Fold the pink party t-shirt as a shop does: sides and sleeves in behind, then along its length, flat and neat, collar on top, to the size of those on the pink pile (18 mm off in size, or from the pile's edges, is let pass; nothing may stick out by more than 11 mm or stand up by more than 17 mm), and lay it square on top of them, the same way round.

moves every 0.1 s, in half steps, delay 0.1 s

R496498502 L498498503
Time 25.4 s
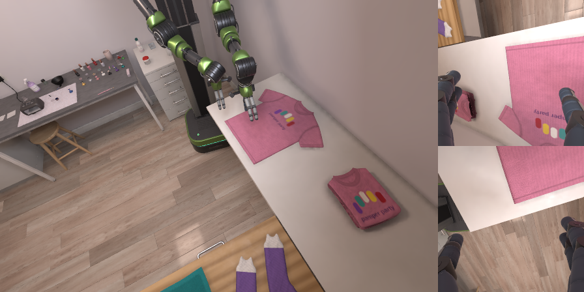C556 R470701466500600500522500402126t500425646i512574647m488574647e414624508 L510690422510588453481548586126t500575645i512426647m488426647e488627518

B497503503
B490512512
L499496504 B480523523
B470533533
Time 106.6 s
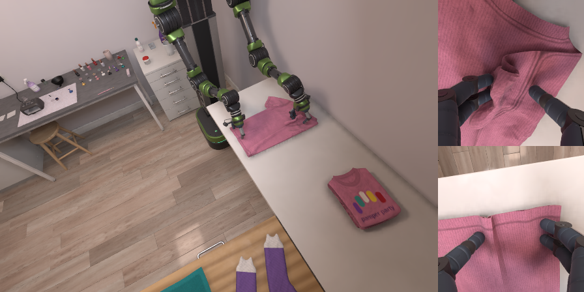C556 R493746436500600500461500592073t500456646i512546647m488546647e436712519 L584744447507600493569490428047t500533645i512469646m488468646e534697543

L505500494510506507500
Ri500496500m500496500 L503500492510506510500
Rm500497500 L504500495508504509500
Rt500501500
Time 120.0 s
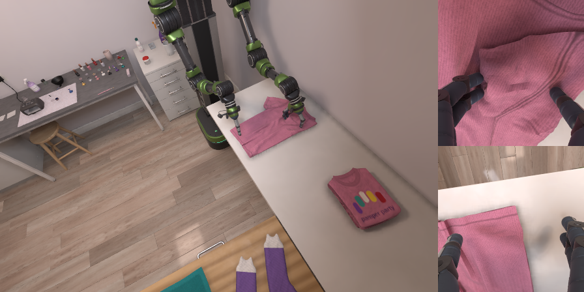C556 R487735443500600500461500592126t500424646i512575647m488574647e433714522 L575746448499600500566500425093t500562645i512452648m488452647e532698542

Li500488499
Li500490500
Li500491500
Li500493500
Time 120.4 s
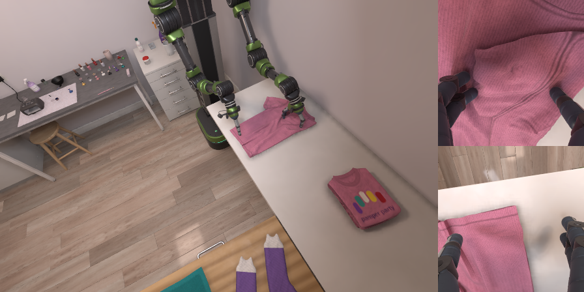C556 R487735443500600500461500592126t500424646i512575647m488574647e433714522 L575746448499600500566500425102t500562645i512437647m488448647e532698542

hold
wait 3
Rt500509500i500491500m500491500 L499490502t500491500i500507500m500508500
Rt500512500i500487500m500488500 L499478504t500488500i500511500m500511500
Rm500489499 L499462504t500488500i500510499m500511500
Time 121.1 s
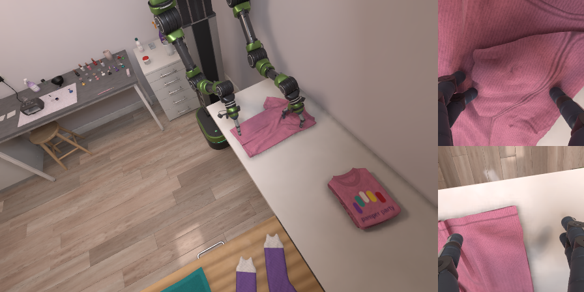C556 R487735443500600500461500592126t500426646i512572647m488572647e433714522 L575746448499600500566500425102t500560645i512433647m488448647e532698542

R498498503498500499500t500510499i500491499m500489499 L500450507500500497500t500488500i500510499m500512500
Rt500510500i500490500m500489500 L500440517t500488500i500510500m500512500
Rt500511499i500489499m500487500 L498438526501498498500t500488500i500512500m500512500
R498498503t500511500i500489500m500487501 L496440539t500488500i500512500m500512500
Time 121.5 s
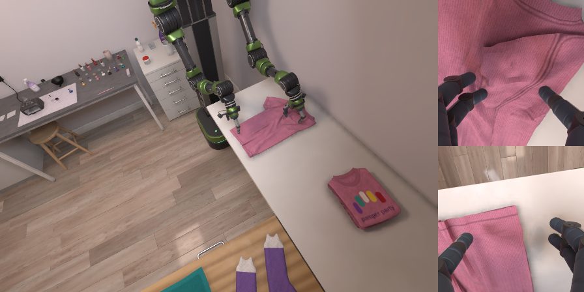C556 R487735443500600500461500592099t500441646i512558647m488556646e433714523 L575739449500600500566500425072t500544646i512447647m488463647e532698542

R498498503t500511500i500489500m500488500 L495446546500496500500t500488500i500512500m500512500
R496498505t500512500i500488500m500488500 L493452557t500488500i500512500m500506500
Rt500512500i500488500m500488500 L492458561t500489500i500512500m500506500
Rt500512500i500488500m500488500 L489464564502498501500t500495500i500512500
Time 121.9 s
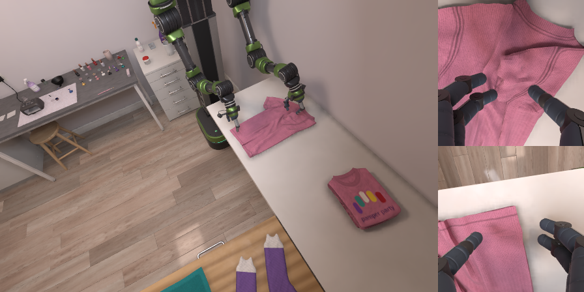C556 R487735443500600500461500592072t500454646i512544647m488542647e433714523 L574729457501600500567499426045t500530646i512461647m488476647e531701546

R498500503t500512500i500488500m500488500 L487472565502496501500t500496500i500512500
R498500503t500512500i500488500m500488500 L484478568502494501500t500494498i500504499m500505498
R496500505t500512500i500488500m500493500 L483480570500494500500t500480493i500512497m500514495
Rt500505500i500495500m500494500 L480482570500494500500t500499500i500502500m500501500
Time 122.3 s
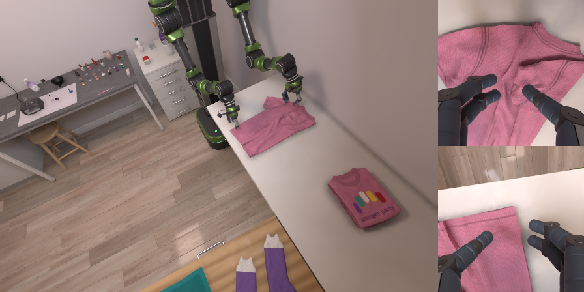C556 R487735443500600500461500592043t500469646i512530647m488528647e432714523 L572724468500600500568500427029t500523645i512474647m488479647e529706552

Rt500505500i500495500m500496500 L480486570t500494498i500508498m500504499
R498498503t500504499i500497499m500496499 L477490570502496501500t500510503i500500501m500492502
R498498503t500511497i500492498m500492498 L477490568502496501500
Rt500503499i500497499m500497499 L478492563502494501500
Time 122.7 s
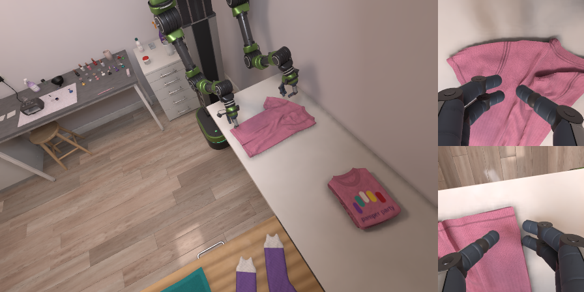C556 R487735444500600500461500592030t500476646i512524647m488522647e432715524 L570722478500600499570499429016t500515643i512480645m488485645e527711560

R496498502t500499501i500500501m500501501 L479494559t500503501
Ri500502501m500503501 L481498548501496498500m500499501
R498498503t500497501 L485498536
L492498521
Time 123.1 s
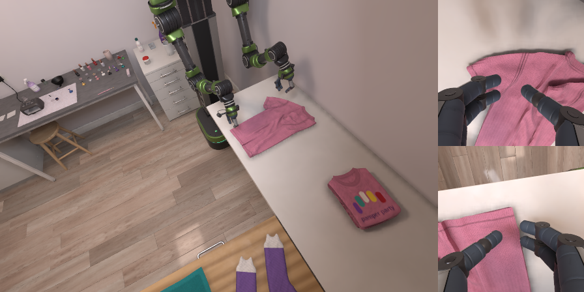C556 R486735444500600500461500592024t500479645i512521646m488520646e432715524 L566721490500600500573500431026t500522645i512479646m488479646e524715567

hold
hold
L499498502
hold
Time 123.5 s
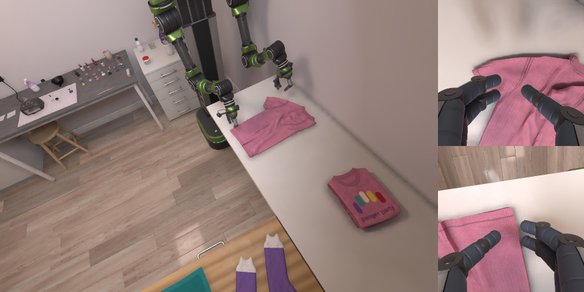C556 R486735444500600500461500592026t500478645i512521646m488521647e432715524 L565721493501600500573500432027t500522645i512479646m488479647e523716568

hold
R497500500 L492502504500496500500
L486508505499494502500
R498502499 L478514509499490502500
R500504497 L473520512500486500500
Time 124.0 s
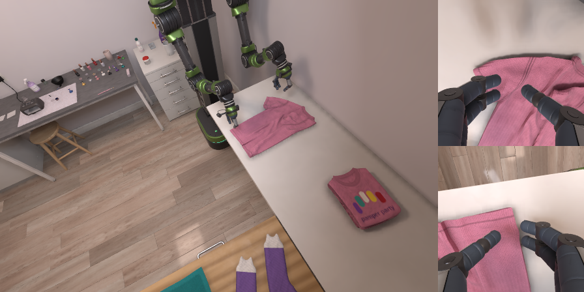C556 R486736444500600500461500592026t500478645i512521646m488521647e432715524 L563721493500600500574500433027t500522645i512479646m488479647e523716569

R500506497 L468526516500482500500
R500508497 L464530518500478500500
R500510497 L464534515500478500500
R500510497 L464536515500478500500
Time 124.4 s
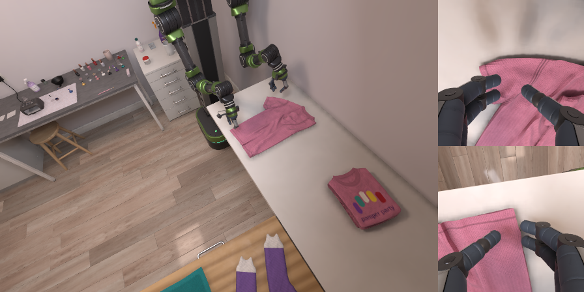C556 R486737443500600500461500592026t500478645i512521646m488521647e432715524 L558726495500600500581500442027t500522645i512479646m488479647e519718573

R500512497 L465536514500478500500
R500512497 L466538515499478502500
R501514498 L468540513500480500500
R501516498 L470542513500482500500
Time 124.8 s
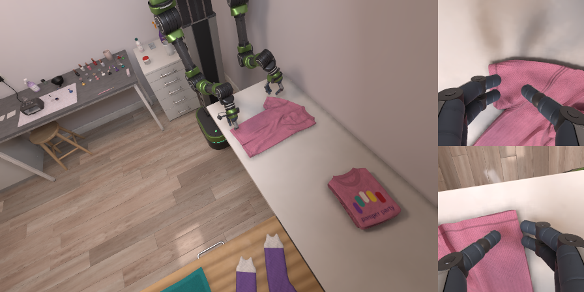C556 R486739443500600500461500592026t500478645i512521646m488521647e432715524 L552733498500600500588500453027t500522645i512479646m488479647e516720577

R501518498 L473540512500484500500
R500516497 L477536510500486500500
R498512499 L481528508500488500500
R500510500 L488522506
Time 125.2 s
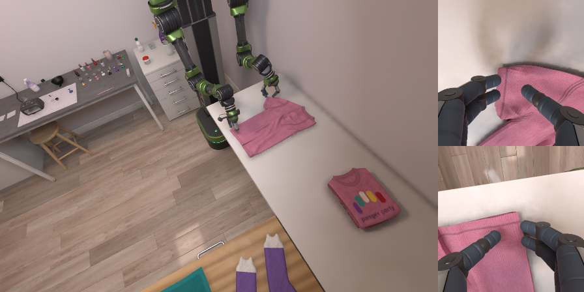C556 R487742442500600500461500592026t500478645i512521646m488521647e431715524 L548740499500600500592500462027t500522645i512479646m488479647e513721582

L492514504500496500500
L496506502
hold
hold
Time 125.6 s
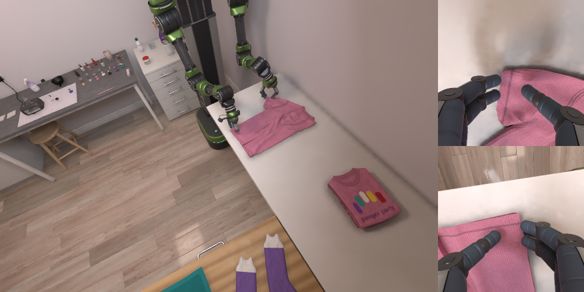C556 R487743442500600500461500592026t500478645i512521646m488521647e431715524 L547742500500600500593500464027t500522645i512479646m488479647e512722583

R499502502 L499502502
R499506502502500501500 L502508501
R499508502 L502512501
R500508500 L502514501
R500508500 L502514501
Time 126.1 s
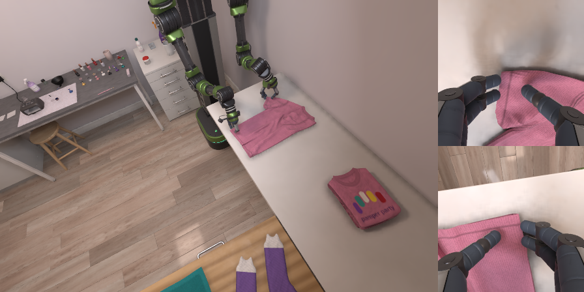C556 R487745442500600501461499592026t500478645i512521646m488521647e431715524 L547744500500600500593500464027t500522645i512479646m488479647e512722584

R500508500 L502512501502498501500
L500508503
L499504502
R499500502
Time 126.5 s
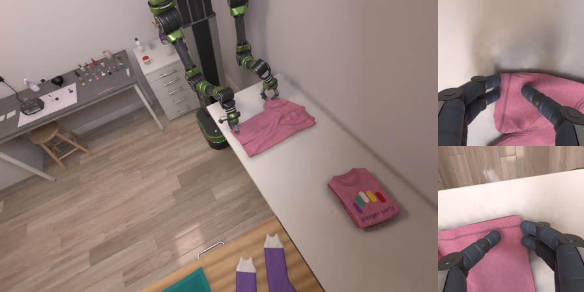C556 R487746442500600501461499592026t500478645i512521646m488521647e431715524 L547746500499600500594501465027t500522645i512479646m488479647e512722584

hold
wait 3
R499502502 L499500502
R499504502 L499502502
R499506502 L499506502
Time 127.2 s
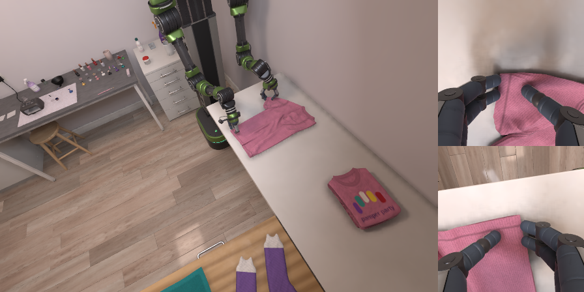C556 R487746442500600501461499592026t500478645i512521646m488521647e431715524 L547746500499600501594501465027t500522645i512479646m488479647e512722584

R499506502 L499506502
R499506502 L499506502
L499506502
hold
Lt500500501
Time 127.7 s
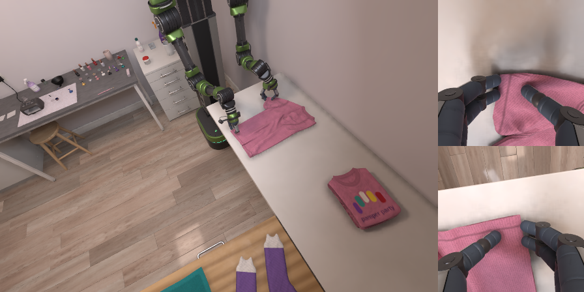C556 R487747442500600500461500592026t500478645i512521646m488521647e431715525 L547747500500600500594500465026t500522645i512479646m488479647e512722584

Rt500499501
hold
Lt500501501
Rt500498501
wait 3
Rt500501501i500498500m500498500 Lt500498501i500501501m500503500
Rt500504500i500495500m500495500 Lt500495500i500504500m500506499
Rt500505500 L499504502m500506500
Rt500505500i500495500m500495500 Lt500494500i500505500m500505500
Rt500505500i500495500m500495500 Lt500495500i500505500m500505500
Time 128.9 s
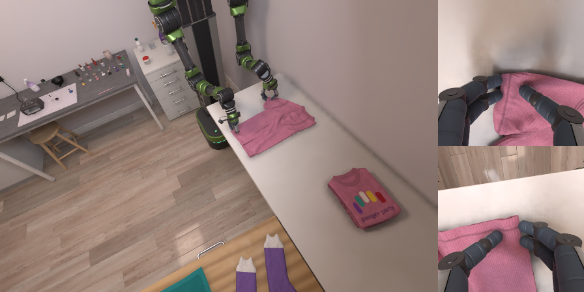C556 R487746441500600500461500592019t500481645i512517647m488517647e431715524 L547746500500600500594500465019t500518645i512481646m488483646e512722584

Rt500504500i500495500m500495500 Lt500496500m500505500
Rt500504500i500495500m500495500 Lt500496500i500505500m500505500
Rt500504501i500495500m500495500 Lt500496500i500505500m500505500
Ri500495500m500495500 L499504502t500496501i500505500m500505500
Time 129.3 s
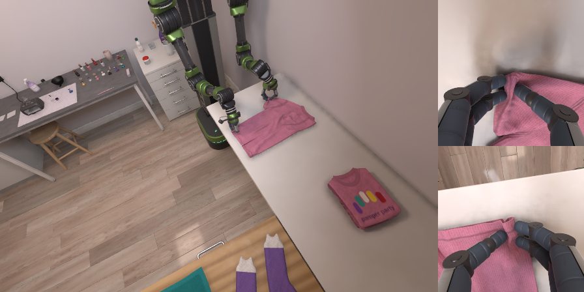C556 R487747441500600500461500592010t500486645i512513647m488513647e431715524 L547747500500600500594500465010t500513645i512485646m488488647e512722584

Rt500504501i500495500m500495500 Lt500496501i500505500m500505500
Rt500504500i500495500m500494500 L499506502t500496501i500505500m500506500
Rt500505500i500494500m500494500 Lt500501500i500506500m500506500
Rt500501500i500494499m500494499 L498506503i500506499m500507499
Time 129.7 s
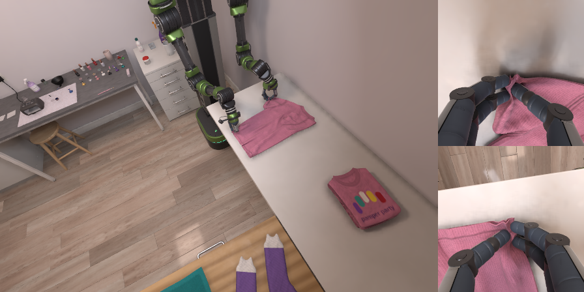C556 R487746441500600500461500592000t500491646i512508647m488508647e431715524 L547746500500600500594500465000t500509646i512490647m488493647e512722584

Ri500493499m500493499 Lt500501500i500507499
Rt500511495i500490495m500489495 L499504502i500507499
R499506502t500524487i500481490m500481490 Lt500497499i500504498m500505498
Rt500534477i500473483m500473482 Lt500483492i500513493m500516492
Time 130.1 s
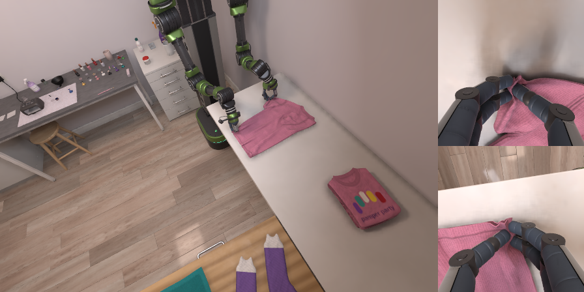C556 R487746442500600500461500592000t500491646i512505648m488505648e431715524 L547746500500600500594500465000t500510646i512494647m488496648e512722584

Rm500473483 Lt500472484i500522487m500525486
Lt500468478i500526484m500529482
Rt500531479m500474484 Lt500469479
L499504502
L499504502m500527483
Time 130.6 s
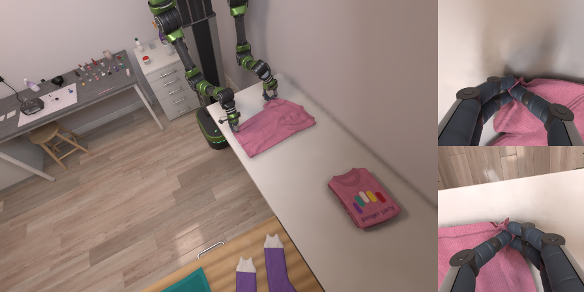C556 R487747441500600500461500592000t500493644i512504647m488503647e431715524 L547747500500600500594500465000t500508644i512497646m488497647e512722584

hold
R498506503
L499506502
hold
L499504502
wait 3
L499506502
hold
L498504503
Lt500470480
hold
L499504502
hold
hold
R498504503 L499502504500502500500
R497502508 L501498506500504500500
R494498511 L501494508500506500500
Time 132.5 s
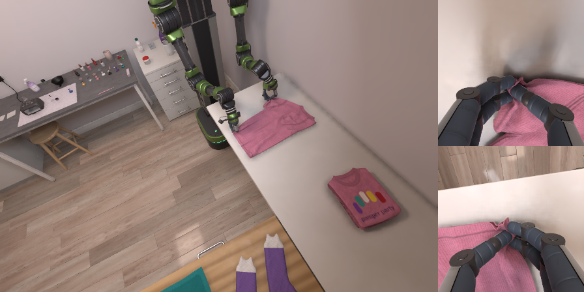C556 R487747442500600500461500592000t500493644i512504647m488503647e431715525 L547747500500600500594500465000t500508644i512497646m488497647e512722584

R494494515 L502490511500508500500
R492490517 L505486514500510500500
R493488520 L505486516500510500500
R492490521 L507488518498510499500
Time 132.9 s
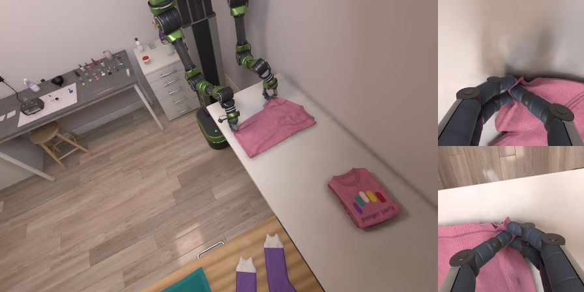C556 R486746443500600500461500592000t500493644i512504647m488503647e430716526 L548746501500600500592501461000t500508644i512497646m488497647e512722586

R492492521 L507492520500510500500
R493494520 L509494522500510500500
R491496518 L510494523500510500500
R491498518 L510496523500510500500
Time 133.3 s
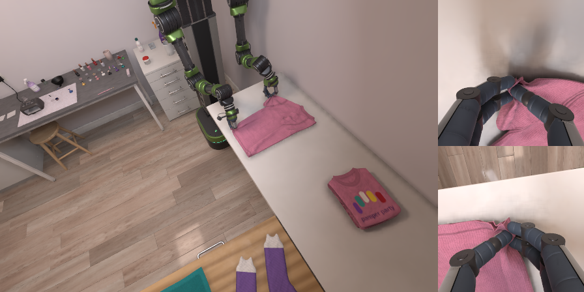C556 R485745447500600500461500592000t500493644i512504647m488503647e429717528 L549744504500600500589500455000t500508644i512497646m488497647e512723588

R491498518 L509496522500510500500
R493496520 L506498522500510500500
R492498521 L505498524500510500500
R489498522 L502498524500508500500
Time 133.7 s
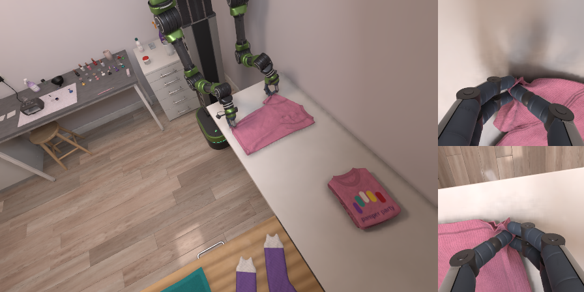C556 R484744449500600500461500592000t500493644i512504647m488503647e428718530 L551743507500600500587501450000t500508644i512497646m488497647e512723592

R489498522 L500498523500506500500
R489498522 L498498523501506498500
R489500522 L498498523
R489500522 L496500522500504500500
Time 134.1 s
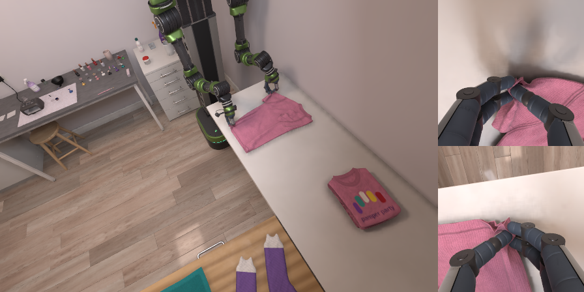C556 R482744453500600500461500592000t500493644i512504647m488503647e426719533 L551743512500600500584500446000t500508644i512497646m488497647e511723595

R491498518 L496500519
R491498516 L495500516500502500500
R493500512 L498498513
hold
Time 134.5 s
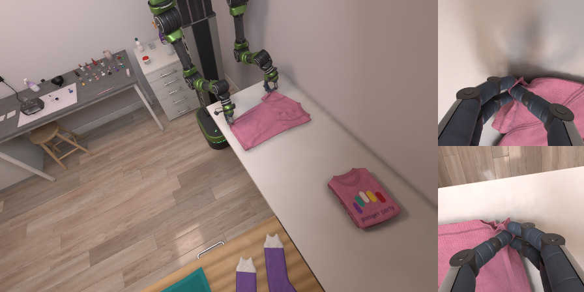C556 R481744457500600500461500592000t500493644i512504647m488503647e424720536 L551743515500600500583500444000t500508644i512497646m488497647e510724598

hold
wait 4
R498500499
hold
hold
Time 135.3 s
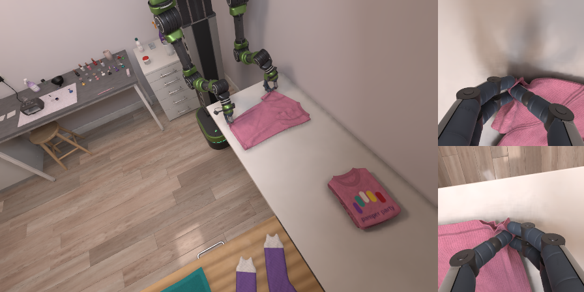C556 R480744457500600501461499592000t500493644i512504647m488503647e424720536 L551743516500600501583500444000t500508644i512497646m488497647e509724599

hold
R499496502 L500494500
R499494502 L500486497500502500500
R500492500 L503476492
R500490500 L506468489498504499500
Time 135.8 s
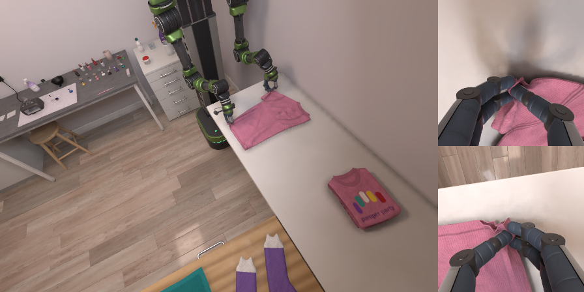C556 R480744457500600501461499592000t500493644i512504647m488503647e424720536 L551743516500600501583500444000t500508644i512497646m488497647e510724598

R501488498 L508462486
R500486497 L508458483
R500486497 L508458479500504500500
R501486496 L510458477
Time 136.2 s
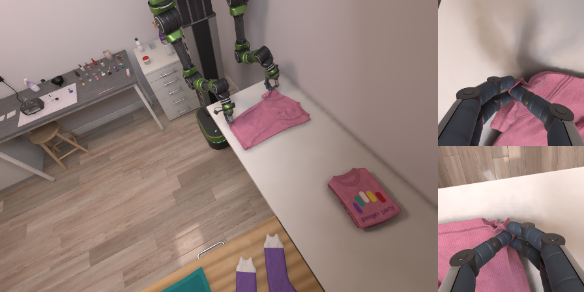C556 R481742457500600500461500592000t500493644i512504647m488503647e424720535 L552737513500600500582500443000t500508644i512497646m488497647e511723594

R501488496497498500500 L512460474500504500500
R502488494 L512460474500504500500
R502488494 L513464470
R503488492500500500500 L514466468500504500500
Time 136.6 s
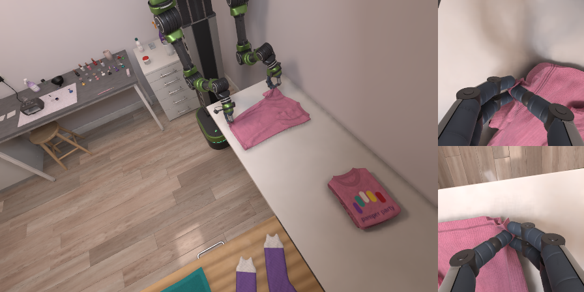C556 R481740456500600500460500592000t500493644i512504647m488503647e425720534 L554730508500600500580500441000t500508644i512497646m488497647e514722586

R503490492 L516470465500506500500
R504490491 L518472463
R504492491 L518476463498506499500
R506492489 L519476462
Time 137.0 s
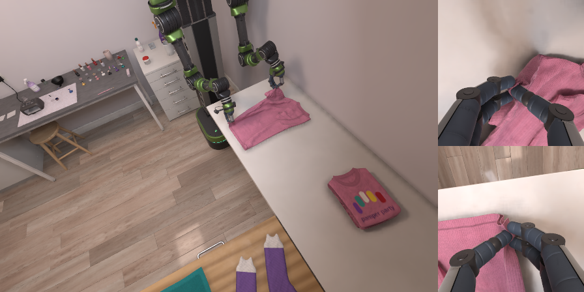C556 R482739454500600500460500592000t500493644i512504647m488503647e426719532 L557725502500600500579500438000t500508644i512497646m488497647e518720578

R506492489 L517480460498506499500
R504492488 L517480460
R504494488 L517482460500506500500
R504494488 L518484459
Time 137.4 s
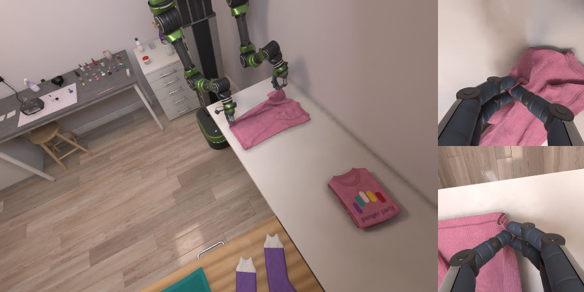C556 R483738452500600500460500592000t500493644i512504647m488503647e428718530 L560721496500600500577500436000t500508644i512497646m488497647e521717571

R507494488 L518488459500506500500
R507496488 L519492457
R507498488 L519496457497506500500
R506500489 L519500457498506499500
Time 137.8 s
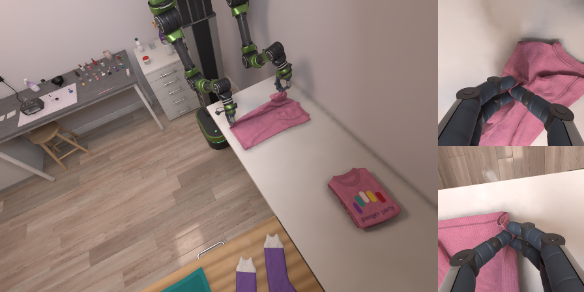C556 R484737449500600500460500592000t500493644i512504647m488503647e429717528 L563719488500600500575500434000t500508644i512497646m488497647e524714564

R506500489 L518502459498506499500
R504500488 L518506459500506500500
R504502488 L518508459500506500500
R504502488 L518512459
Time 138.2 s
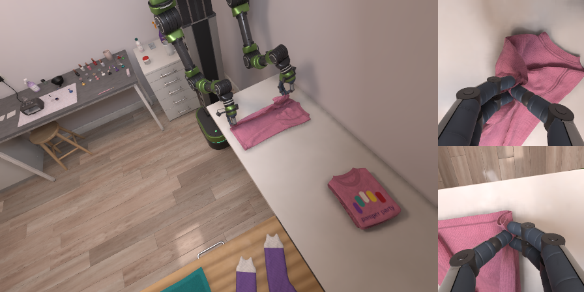C556 R485737447500600500460500592000t500493644i512504647m488503647e430716526 L567720480500600500572500431000t500508644i512497646m488497647e526711559

R504504491 L518514459498504499500
R504504491 L517516460498506499500
R504504491 L517516460
R504504491 L516518462499506502500
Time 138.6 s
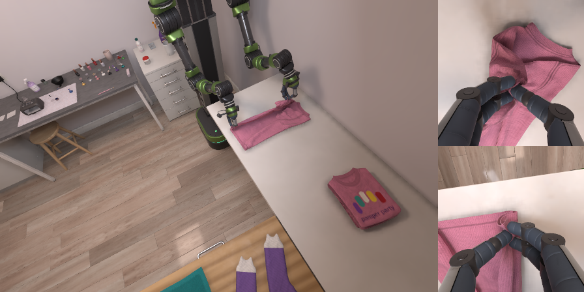C556 R486738445500600500460500592000t500493644i512504647m488503647e431715525 L570722472500600500570500429000t500508644i512497646m488497647e528708555

R504506491 L518522463497506500500
R504508491 L515526466498506499500
R503508492 L514530468498506499500
R502508494 L513532470
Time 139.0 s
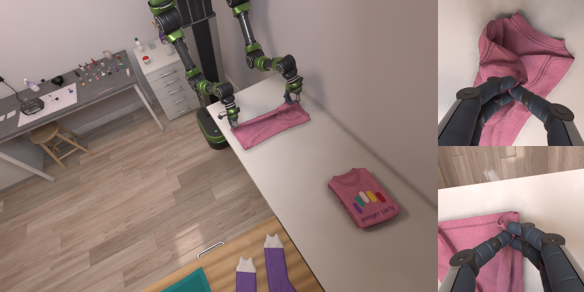C556 R487739443500600500460500592000t500493644i512504647m488503647e432715524 L573726466500600500568500427000t500508644i512497646m488497647e530706552

R502510494 L512536474500504500500
R502510494 L510536477500504500500
R501510496 L508536479
R500508497 L508534483498504499500
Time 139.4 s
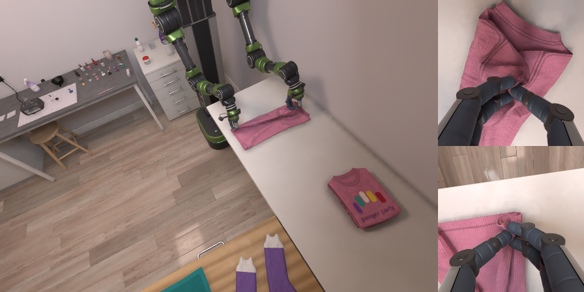C556 R488741442500600500460500592000t500493644i512504647m488503647e432715523 L575732461500600500566500425000t500508644i512497646m488497647e531704549

R500508497 L504528488
L503520492
R500502500
L501504498
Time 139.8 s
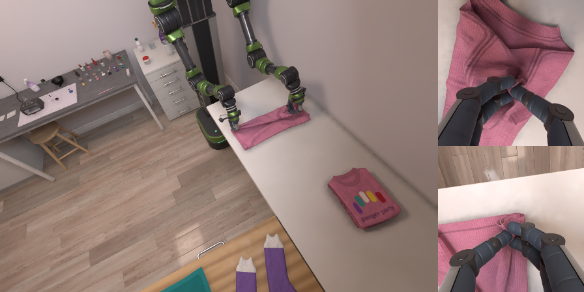C556 R488743441500600500460500592000t500493644i512504647m488503647e432714523 L577738458500600500564500424000t500508644i512497646m488497647e531703549

hold
hold
hold
R498498503 L496494505
R498496503 L495488506
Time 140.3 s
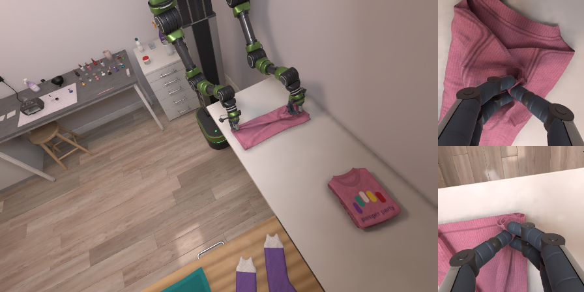C556 R488743441500600500460500592000t500493644i512504647m488503647e432714523 L577739457500600499564499424000t500508644i512497646m488497647e532703549

R496492505 L494480511500502500500
R496490505 L492472514
R497488508 L490468517
R496488509 L487466520502500501500
